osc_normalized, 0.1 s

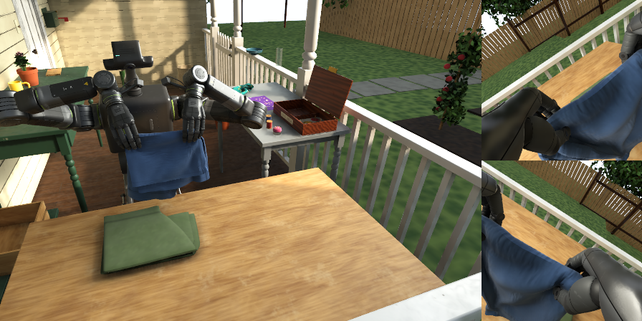R 420 -15 288, 10 20 -97, 99 11 13, 4, tips 18 44 122, 21 64 125, 4 62 125, -12 62 121, -28 60 109. L 425 152 287, 9 -20 -97, -98 14 -12, 3, tips 16 -42 122, 20 -60 126, 4 -60 126, -13 -59 120, -28 -55 109. Base. Camera 1419 17 756, -82 28 -50, 32 95 0

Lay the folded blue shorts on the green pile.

[-0.020, -0.071, -0.005, 0.000, 0.000, 0.000, 1.00, 0.000, 0.000, 0.000, 0.000, 0.000, 0.000, 0.000, 0.000, 0.000, 0.000, 0.000, 0.000, 0.000, 0.000, 0.000, -0.021, -0.076, -0.007, -0.007, 0.024, -0.001, 1.00, 0.000, 0.000, 0.000, 0.000, 0.000, 0.000, 0.000, 0.000, 0.000, 0.000, 0.000, 0.000, 0.000, 0.000, 0.000, 0.000, 0.000, 0.000]
